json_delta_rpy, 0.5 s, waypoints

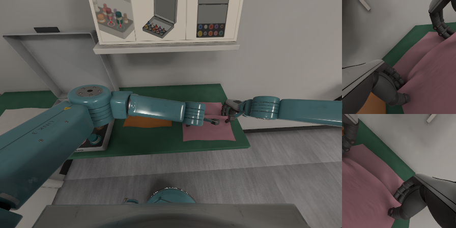R 508 -277 16, 1 1 -100, 100 4 1, 27, tips 15 17 125, 21 59 125, 4 59 125. L 487 -80 16, 1 0 -100, -100 -4 -1, 29, tips 15 -17 125, 21 -60 126, 4 -62 125. Base. Camera 174 0 490, 59 0 -81, 0 -100 0

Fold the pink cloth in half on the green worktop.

{"right": {"position": {"x": -0.2, "y": -0.5, "z": -3.7}, "rotation": {"roll": 0.0, "pitch": -0.1, "yaw": 0.0}, "grip": 0.18, "thumb": {"thumb_x": 0.9, "thumb_y": 1.7, "thumb_z": 0.0}, "index": {"index_x": 0.1, "index_y": -8.0, "index_z": 0.4}, "middle": {"middle_x": 0.0, "middle_y": -9.3, "middle_z": 0.1}}, "left": {"position": {"x": 0.7, "y": 0.3, "z": -3.3}, "rotation": {"roll": 0.3, "pitch": -0.3, "yaw": -0.2}, "grip": 0.17, "thumb": {"thumb_x": 0.6, "thumb_y": -2.3, "thumb_z": -0.1}, "index": {"index_x": 0.1, "index_y": 9.9, "index_z": -0.5}, "middle": {"middle_x": 0.0, "middle_y": 10.4, "middle_z": 0.0}}, "base": {"forward": 0.0, "left": 0.3, "turn_left": 0.0}}
